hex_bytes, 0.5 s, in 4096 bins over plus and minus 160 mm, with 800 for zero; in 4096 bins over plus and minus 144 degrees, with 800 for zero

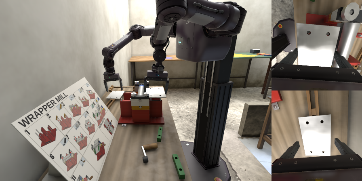R -184 376 1089, 11 99 -2, -98 11 17, 110. L 100 300 794, -10 100 1, -99 -10 8, 107. Base. Camera 440, -1 34 94, 100 4 0

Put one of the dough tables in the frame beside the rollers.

8008008008008008000007FE7EC89480080080022E800800800
